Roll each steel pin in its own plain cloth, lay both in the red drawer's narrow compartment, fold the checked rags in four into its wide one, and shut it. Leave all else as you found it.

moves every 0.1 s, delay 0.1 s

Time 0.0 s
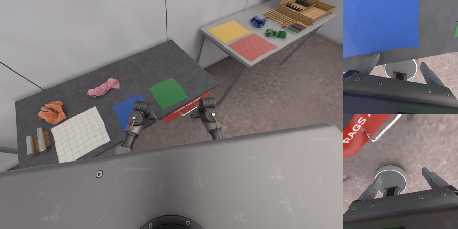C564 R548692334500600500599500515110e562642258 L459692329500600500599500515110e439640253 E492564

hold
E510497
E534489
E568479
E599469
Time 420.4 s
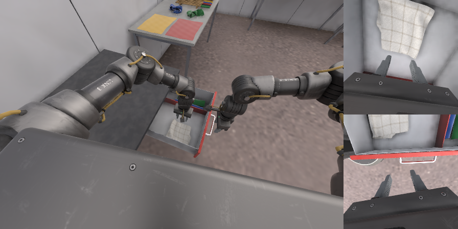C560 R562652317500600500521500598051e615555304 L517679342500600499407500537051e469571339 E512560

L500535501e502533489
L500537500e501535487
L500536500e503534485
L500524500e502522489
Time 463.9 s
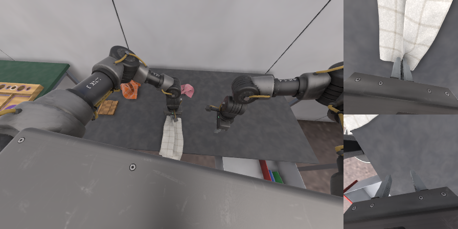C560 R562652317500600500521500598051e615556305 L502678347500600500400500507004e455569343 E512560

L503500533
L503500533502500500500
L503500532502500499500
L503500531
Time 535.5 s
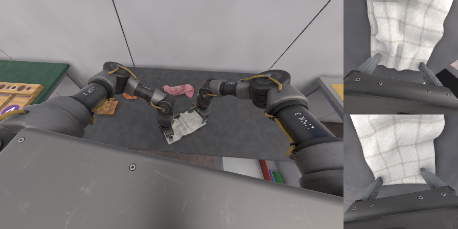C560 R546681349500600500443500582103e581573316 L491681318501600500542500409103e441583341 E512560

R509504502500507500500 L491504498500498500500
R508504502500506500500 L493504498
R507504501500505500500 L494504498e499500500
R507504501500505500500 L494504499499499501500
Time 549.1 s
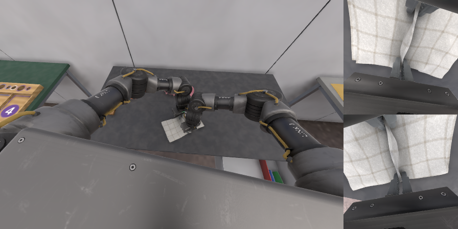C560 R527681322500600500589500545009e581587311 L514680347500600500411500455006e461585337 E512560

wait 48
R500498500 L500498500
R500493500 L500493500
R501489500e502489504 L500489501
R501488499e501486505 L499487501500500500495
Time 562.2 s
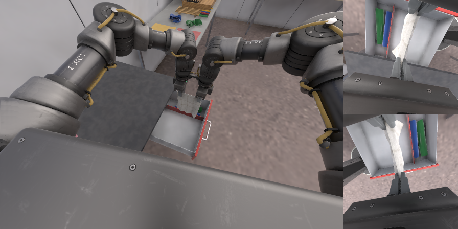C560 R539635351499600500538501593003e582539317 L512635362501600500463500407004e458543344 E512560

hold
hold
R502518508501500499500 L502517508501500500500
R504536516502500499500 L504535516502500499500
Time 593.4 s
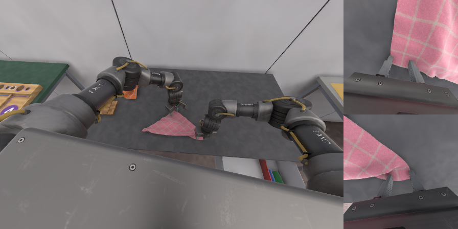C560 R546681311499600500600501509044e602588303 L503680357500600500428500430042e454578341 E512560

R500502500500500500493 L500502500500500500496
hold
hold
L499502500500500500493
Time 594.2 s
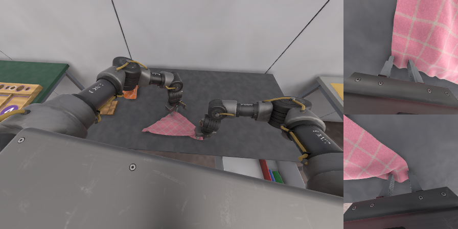C560 R546681311500600500600500509032e602588303 L503680357500600500428500430032e454578341 E512560

R501502499499500500494 L500502500500500500494
hold
hold
hold
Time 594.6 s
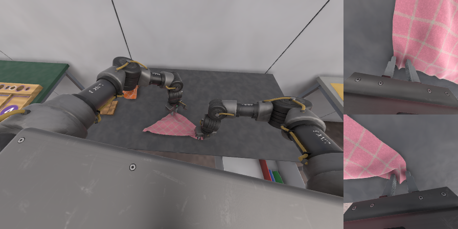C560 R546681311499600499600501509026e602588303 L503680357500600500428500430027e454578341 E512560

R501502500500500500495 L499502500500500500495
hold
R501502500500500500494 L500502500500500500494
hold
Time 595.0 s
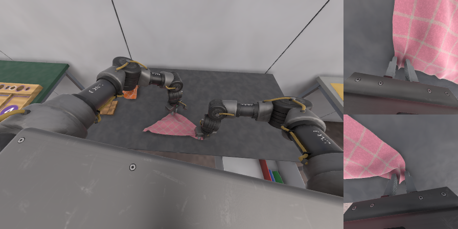C560 R546681311499600500600501508016e602588303 L502680357500600500428500430016e454578341 E512560

hold
hold
R500502500500500500495 L500502501500500500494
hold
R501502500500500500496 L499502500500500500497
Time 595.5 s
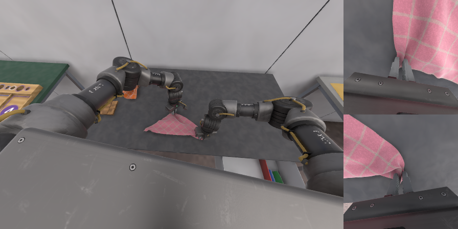C560 R546681311499600500600501508011e602588303 L503680357500600500428500430010e454578341 E512560

hold
R501502500 L499502500500500500504
hold
L499502500500500500495
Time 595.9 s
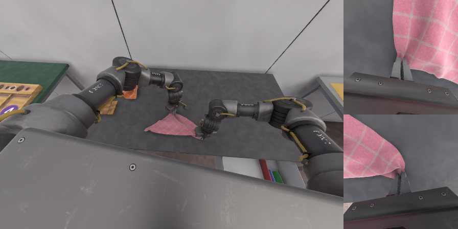C560 R546680311499600500600501508005e602588303 L503680357500600500428500430006e454578341 E512560

R501502500500499500495
hold
hold
hold
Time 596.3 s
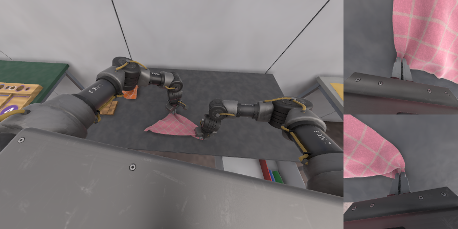C560 R546681311499600500600501509002e602588303 L502680357500600500428500430002e453578341 E512560

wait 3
R501492500499497500500 L500493500
R501483501500494500500 L500483499500499500500
R501475502500491500500e500475511 L500475500
R500474501500490500500e498468514 L499474499500498500500
R500472502500488500500e498467513 L497473500500497500500
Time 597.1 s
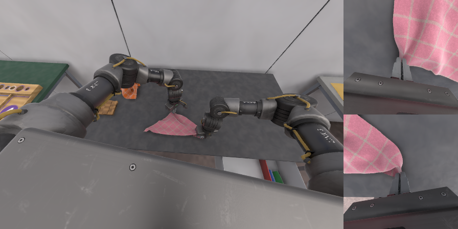C560 R546674311499600500598501518002e602580306 L502674356500600500429501430002e451573343 E512560

R501472504500485500500e499467511 L496472500499495500500
R502470507500483500500e498464511 L495470501499494500500
R502470509500482500500e498465510 L493470501499494500500e488479505
R501470510499482500500 L491470501500494500500e489478506
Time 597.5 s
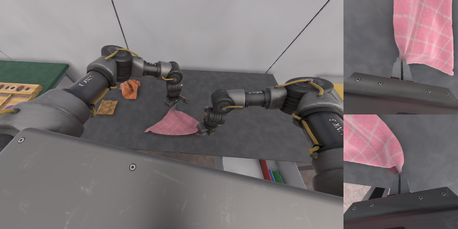C560 R547663313499600500593501537002e602567310 L501663357501600500434500425002e447566345 E512560

R501470512499482500500 L490470501500494500500
R501472513500483500500 L490472500500494500500e488477504
R502473514500483500500e499468504 L490473501500494500500e489473503
R502474513500483500500e496465504 L490474501500493501500e490476502
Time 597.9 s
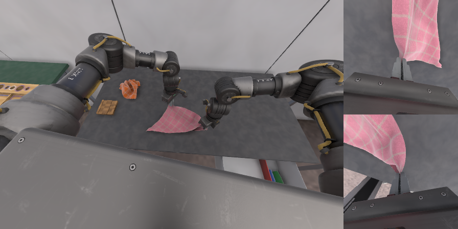C560 R547651318499600499582501558002e603556311 L497651357501600500440501420002e442557347 E512560

R501475514500483500500e495467503 L490475500499491501500e492477502
R500476514500483500500 L490476499499490500500e490475501
R500476516500483500500 L490476499500489500500e492470500
R500477517500483500500 L489477498500490500500e491472499
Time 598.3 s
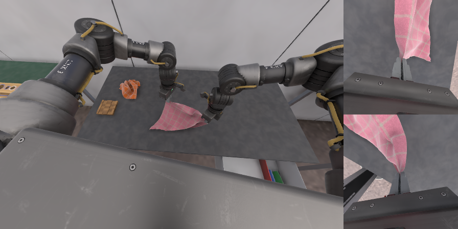C560 R548641323499600499566501575002e601545312 L493642357501600500450500414002e438547347 E512560

R500478518501483500500 L489477498500490500500e488478499
R500479518501483500500 L488479498499490500500e486484499
R499478520501483500500 L489478498499489500500e488483498
R499480521500484500500 L489480497500489500500e490480497
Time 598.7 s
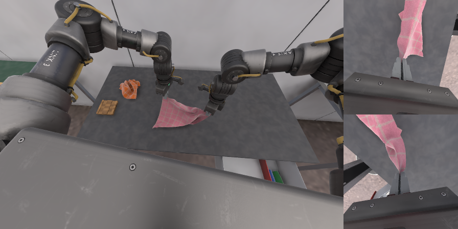C560 R548634330499600500548501588002e600538312 L489634356500600500462500407002e433540347 E512560

R499481522500484500500 L490481497500490500500e490480497
R499480523500483500500 L491480497500490500500e489481497
R499482524500483500500 L491482497499489500500e490485497
R498483525501483500500 L491483496499486500500e491489497
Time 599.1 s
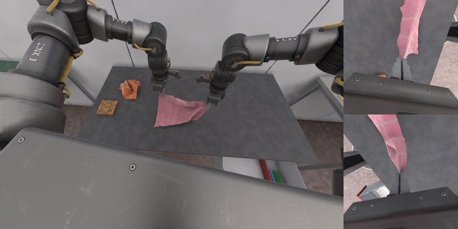C560 R547626339499600499527501596002e596532313 L485626355501600500476500403002e429532346 E512560

R496483527501482500500 L492483496500483500500e492485496
R494484529501481500500 L492484495500481500500e493481495
R492485531500480500500 L493485494500481500500e494483495
R490485534500480500500 L493484494499481500500
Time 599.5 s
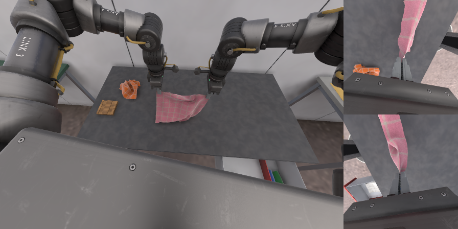C560 R546619350499600499503501600002e589527314 L482619354501600500498500400002e426526344 E512560

R488485536501481500500 L493485493500481500500
R486486538501481500500 L493486494500481500500
R485487539501481500500 L494487493500481500500e494487495
R485488540500481500500 L494488492499481501500e496482494
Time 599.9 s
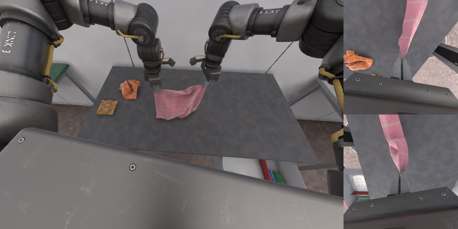C560 R541614364499600499477501597002e573525316 L479614351501600500524500403002e422522342 E512560

R485489539501482500500 L494489492499482500500e496484494
R489492527501488500500 L497492494499488500500e496492497
L498497498500495500500
R500500502501499500500
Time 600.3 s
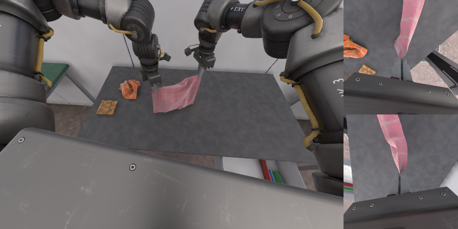C560 R536610376499600499458500591002e557527317 L478610349501600500542499409002e421518341 E512560

hold
hold
L500500499
hold
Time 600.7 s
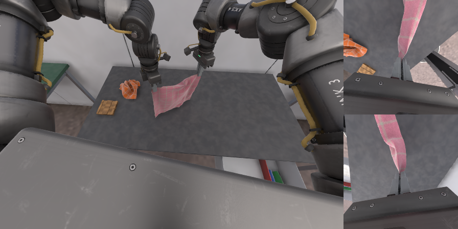C560 R536610377499600500458500591002e557527317 L477610349500600500542500409002e421518341 E512560

hold
hold
hold
hold
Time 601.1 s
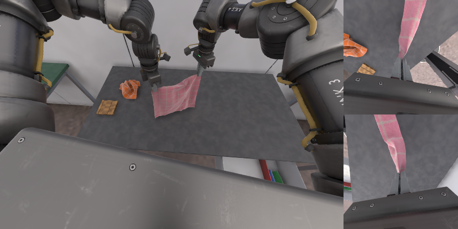C560 R536610376499600500458500591002e558527317 L478610349500600500542500409002e421518341 E512560

hold
hold
hold
hold
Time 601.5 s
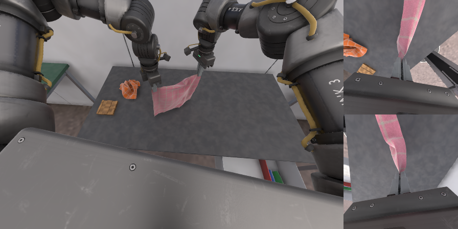C560 R536610376499600500458500591002e558527317 L478610349500600500542500409002e421518341 E512560

hold
hold
hold
hold
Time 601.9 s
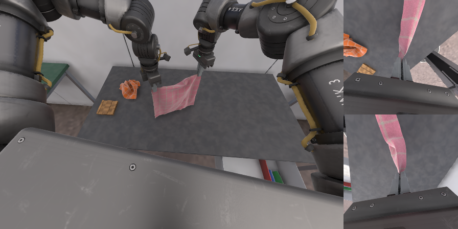C560 R536610376499600500458500591002e557527317 L477610349500600500542500409002e421518341 E512560

hold
hold
hold
hold
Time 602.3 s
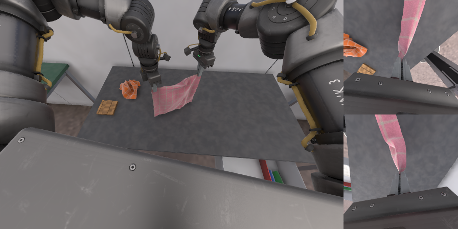C560 R536610376499600500458500591002e558527317 L478610349500600500542500409002e421518341 E512560

hold
hold
hold
hold
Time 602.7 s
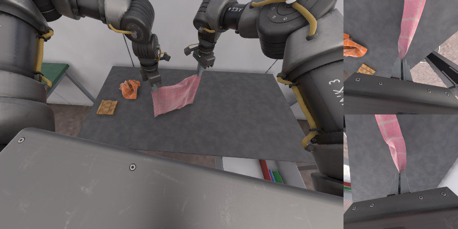C560 R536610376499600500458500591002e558527317 L478610349500600500542500409002e421518341 E512560

hold
hold
hold
hold
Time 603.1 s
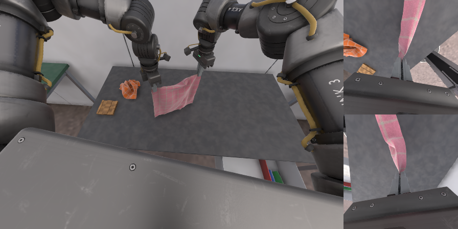C560 R536610376499600500458500591002e558527317 L478610349500600500542500409002e421518341 E512560

hold
hold
hold
hold
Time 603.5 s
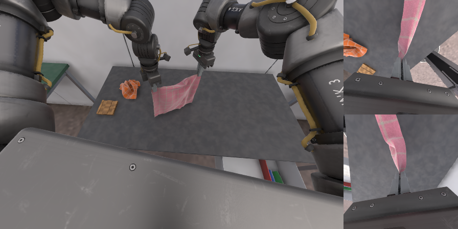C560 R536610376499600500458500591002e558527317 L478610349500600500542500409002e421518341 E512560

hold
hold
hold
hold
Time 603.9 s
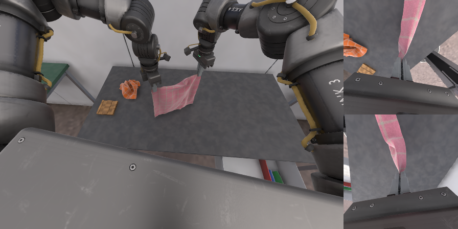C560 R536610376499600500458500591002e558527317 L478610349500600500542500409002e421518341 E512560

hold
hold
hold
hold
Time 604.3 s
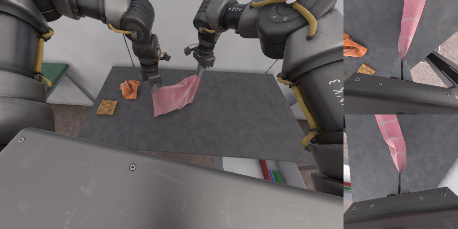C560 R536610376499600500458500591002e558527317 L478610349500600500542500409002e421518341 E512560

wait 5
R503504496 L502504495
R506508491 L503508490
R508511488 L504511486
R508511486 L506511485
